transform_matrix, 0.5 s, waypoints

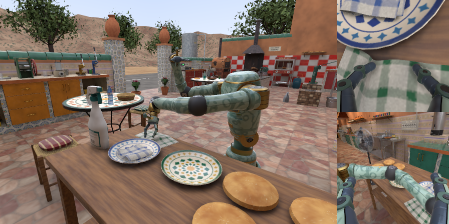R 367 -93 1172, -8 99 -7, 100 8 2, 83, tips 0 -50 96, 0 49 97. L 536 117 824, 20 57 -80, 72 -63 -27, 42, tips 0 28 97, 0 -25 96. Camera 509 889 1167, -8 -96 -28, -100 8 0
right matrix: -0.021 0.997 -0.079 0.367 0.069 0.080 0.994 -0.093 0.997 0.016 -0.071 1.172; gripper: 0.083; thumb: 0.000 -0.050 0.096; index: 0.000 0.049 0.097
left matrix: 0.660 0.725 0.197 0.536 0.526 -0.634 0.567 0.117 0.536 -0.271 -0.800 0.824; gripper: 0.042; thumb: 0.000 0.028 0.097; index: 0.000 -0.025 0.096

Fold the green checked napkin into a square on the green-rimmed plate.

right matrix: -0.021 0.997 -0.079 0.367 0.071 0.080 0.994 -0.093 0.997 0.016 -0.072 1.172
left matrix: 0.608 0.745 0.274 0.535 0.570 -0.650 0.503 0.118 0.553 -0.149 -0.820 0.813; gripper: 0.047; thumb: 0.000 0.029 0.097; index: 0.000 -0.029 0.097
